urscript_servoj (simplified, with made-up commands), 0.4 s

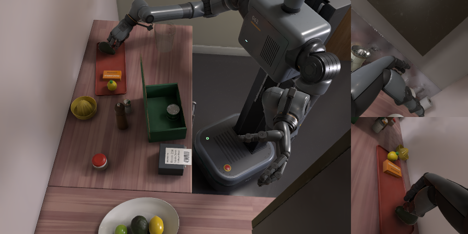R joints -7 44 12 104 50 -51 -33, 549 -505 80, 30 -26 -92, 89 43 17, 4, tips 17 33 123, 24 52 125, 6 56 125, -13 52 121. L joints 14 13 13 144 -17 -80 102, 505 398 452, 98 -13 -13, -13 -99 3, 96, tips 17 13 122, 29 -106 123, 6 -107 125, -18 -107 121. Torso joints 697. Base. Camera 866 572 1135, -30 -46 -84, -88 48 5
right: servoj([-0.1200, 0.7705, 0.2048, 1.8139, 0.8803, -0.8924, -0.5806])
right: rq_move(244)
right: set_thumb([0.017, 0.033, 0.123])
right: set_index([0.024, 0.052, 0.125])
right: set_middle([0.006, 0.056, 0.125])
right: set_ring([-0.013, 0.052, 0.121])
left: servoj([0.2383, 0.2211, 0.2242, 2.5062, -0.2899, -1.3963, 1.7759])
left: rq_move(0)
left: set_thumb([0.017, 0.013, 0.122])
left: set_index([0.029, -0.106, 0.123])
left: set_middle([0.006, -0.107, 0.125])
left: set_ring([-0.018, -0.107, 0.121])
set_torso([0.697])
set_base([0.000, 0.000, 0.0000])

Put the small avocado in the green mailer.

right: servoj([-0.0604, 0.8412, 0.2113, 1.7095, 1.0487, -0.9074, -0.7318])
right: rq_move(170)
right: set_thumb([0.017, 0.020, 0.123])
right: set_index([0.026, 0.073, 0.125])
right: set_middle([0.006, 0.071, 0.125])
right: set_ring([-0.015, 0.070, 0.122])
left: servoj([0.2391, 0.2213, 0.2222, 2.5052, -0.2919, -1.3966, 1.7766])
